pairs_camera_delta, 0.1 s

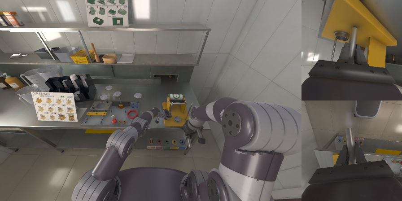R 228 220 616, 0 72 69, -96 18 -19, 24. L 184 144 977, 66 22 72, -48 -61 63, 21. Base. Camera 880, 0 -72 -69

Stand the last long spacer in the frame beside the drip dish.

R: position x=+1 y=+0 z=+1 rotation rx=-0.1 ry=-0.1 rz=+0.1 grip=-24 | L: position x=+3 y=+4 z=+7 rotation rx=-0.2 ry=-0.4 rz=+0.1 grip=-21 | base forward=+0 left=+0 turn_left=+0.0
